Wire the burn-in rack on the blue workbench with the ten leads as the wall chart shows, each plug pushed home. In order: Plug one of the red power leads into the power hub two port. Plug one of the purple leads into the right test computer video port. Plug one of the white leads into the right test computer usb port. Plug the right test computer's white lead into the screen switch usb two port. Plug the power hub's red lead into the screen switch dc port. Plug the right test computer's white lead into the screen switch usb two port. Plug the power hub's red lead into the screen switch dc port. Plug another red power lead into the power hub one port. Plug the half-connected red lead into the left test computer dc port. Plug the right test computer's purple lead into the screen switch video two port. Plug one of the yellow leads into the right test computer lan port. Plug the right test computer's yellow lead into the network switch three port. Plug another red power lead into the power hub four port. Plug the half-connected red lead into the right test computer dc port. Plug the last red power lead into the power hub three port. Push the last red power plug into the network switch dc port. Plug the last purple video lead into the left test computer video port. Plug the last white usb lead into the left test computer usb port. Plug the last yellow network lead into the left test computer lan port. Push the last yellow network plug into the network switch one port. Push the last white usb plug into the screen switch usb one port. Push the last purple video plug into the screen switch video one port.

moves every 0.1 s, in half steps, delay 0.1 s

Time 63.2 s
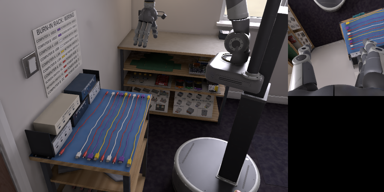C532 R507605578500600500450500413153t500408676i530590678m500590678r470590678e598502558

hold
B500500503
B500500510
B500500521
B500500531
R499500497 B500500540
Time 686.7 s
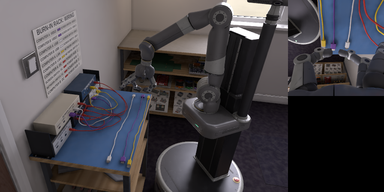C532 R501677551490599501401490514012t500479657i530623659m500514659r470623658e587558521

Rt500501501i500502498m500504502r500502498
hold
Ri500501499
Ri500503497
Ri500503497r500503497
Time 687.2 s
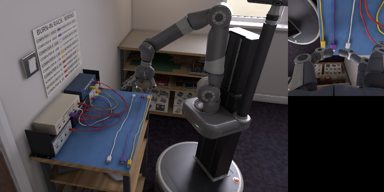C532 R501678551490599501401490514014t500480658i530621660m500517660r470620661e587558521

Ri500505496r500503497
Rr500503497
R499502497i500505496r500503497
R499512483r500503497
R498526468
R498534461500502500500r500505496
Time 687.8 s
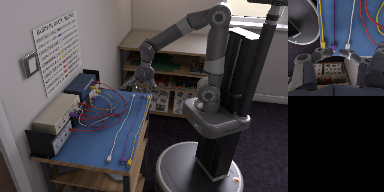C532 R501680549490599501401490513014t500480658i530625657m500517660r470616664e586558521

R499538464
R499536477r500505496
R499532489r500505496
R501518498r500504496
hold
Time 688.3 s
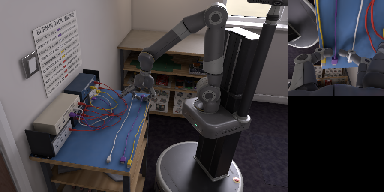C532 R500688542490600502402490515014t500481657i530625657m500517660r470621660e582558522

Rr500504496
Rr500503497
Rt500503501m500496500r500504496
Rt500504501m500495500
Rt500504501m500495500
Rt500504501m500495500
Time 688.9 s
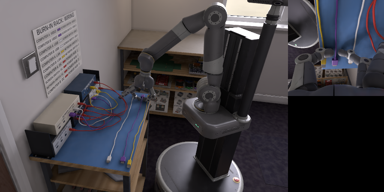C532 R501689542491600501402490515008t500483657i530625657m500514660r470620661e582558522

Rt500499501m500495500
Rt500498500m500495500
Rm500495500
Rm500495499
Rt500501500m500499499
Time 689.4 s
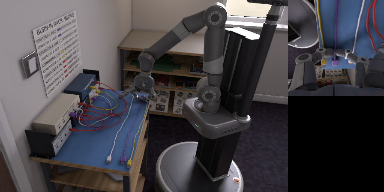C532 R500689542490600501402490515001t500483657i530625657m500507660r470620661e582558522

Rt500503500i500497502m500497498r500503497
Rt500505499i500493506m500495497r500499500
Rt500505498i500493506m500494496r500496504
Rt500505498i500492506m500494496r500494504
R497500503i500492506r500495504
